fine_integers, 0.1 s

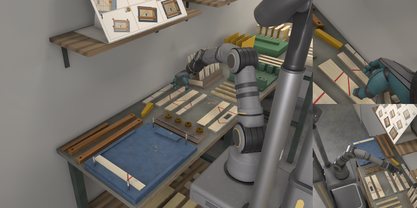R 529 -231 79, 0 0 -100, 100 -1 0, 47, tips 12 10 105, 18 69 106, 4 69 106. Base. Camera -238 831 807, 56 -64 -53, -76 -66 -1
52919,-23111,7897,22374,22052,-78,4651,1220,988,10454,1785,6882,10561,372,6915,10556,0,0,0

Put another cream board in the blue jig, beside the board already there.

52825,-24470,5086,22174,22251,-73,4728,1230,964,10453,1784,6931,10514,370,6861,10555,9,6,-3
